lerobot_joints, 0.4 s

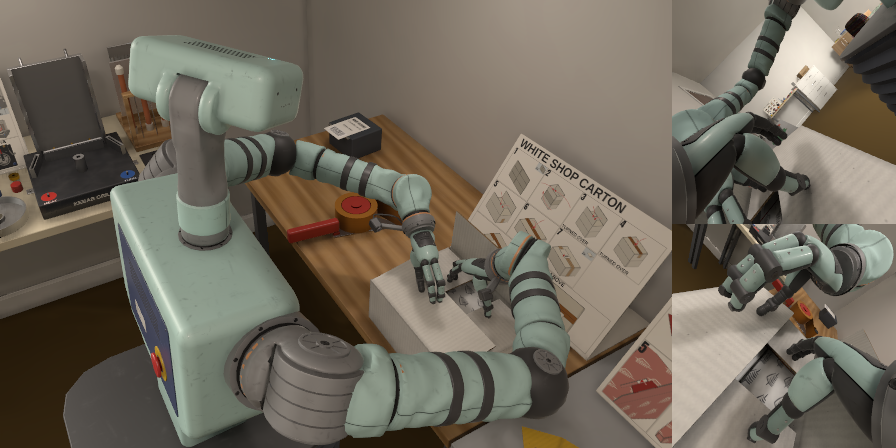R joints 71 32 -66 73 -99 66 116, 521 -5 117, 0 0 -100, 1 100 0, 81, tips 12 -16 100, 18 95 101, 3 96 102. L joints 60 45 -62 88 -65 63 84, 433 19 153, -12 -45 -88, 23 85 -47, 57, tips 13 -7 105, 17 -77 105, 4 -77 105. Torso joints 273. Base. Camera -122 -609 997, 38 67 -64, 87 -49 0
{"right_j1.pos": 71.3, "right_j2.pos": 32.2, "right_j3.pos": -66.2, "right_j4.pos": 73.0, "right_j5.pos": -99.5, "right_j6.pos": 65.8, "right_j7.pos": 116.4, "right_grip.pos": 100, "right_thumb_x.pos": 12.1, "right_thumb_y.pos": -15.6, "right_thumb_z.pos": 99.9, "right_index_x.pos": 17.8, "right_index_y.pos": 95.2, "right_index_z.pos": 100.7, "right_middle_x.pos": 3.2, "right_middle_y.pos": 96.2, "right_middle_z.pos": 101.9, "left_j1.pos": 59.5, "left_j2.pos": 44.5, "left_j3.pos": -61.8, "left_j4.pos": 88.3, "left_j5.pos": -65.1, "left_j6.pos": 63.0, "left_j7.pos": 84.3, "left_grip.pos": 70, "left_thumb_x.pos": 13.2, "left_thumb_y.pos": -7.3, "left_thumb_z.pos": 104.7, "left_index_x.pos": 17.5, "left_index_y.pos": -76.6, "left_index_z.pos": 105.2, "left_middle_x.pos": 3.7, "left_middle_y.pos": -76.6, "left_middle_z.pos": 105.1, "t1.pos": 273.5, "forward.pos": 0.0, "left.pos": 0.0, "turn_left.pos": 0.0}

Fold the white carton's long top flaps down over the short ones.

{"right_j1.pos": 71.3, "right_j2.pos": 32.1, "right_j3.pos": -66.3, "right_j4.pos": 72.7, "right_j5.pos": -99.5, "right_j6.pos": 65.9, "right_j7.pos": 116.3, "right_grip.pos": 100, "right_thumb_x.pos": 13.8, "right_thumb_y.pos": -16.3, "right_thumb_z.pos": 99.9, "right_index_x.pos": 17.8, "right_index_y.pos": 95.4, "right_index_z.pos": 100.4, "right_middle_x.pos": 4.3, "right_middle_y.pos": 95.0, "right_middle_z.pos": 101.9, "left_j1.pos": 58.2, "left_j2.pos": 44.5, "left_j3.pos": -61.9, "left_j4.pos": 87.7, "left_j5.pos": -65.2, "left_j6.pos": 61.5, "left_j7.pos": 84.0, "left_grip.pos": 89, "left_thumb_x.pos": 9.3, "left_thumb_y.pos": 8.2, "left_thumb_z.pos": 102.2, "left_index_x.pos": 17.4, "left_index_y.pos": -76.1, "left_index_z.pos": 105.1, "left_middle_x.pos": 3.7, "left_middle_y.pos": -76.6, "left_middle_z.pos": 105.0, "t1.pos": 273.3, "forward.pos": 0.1, "left.pos": -0.1, "turn_left.pos": 0.0}
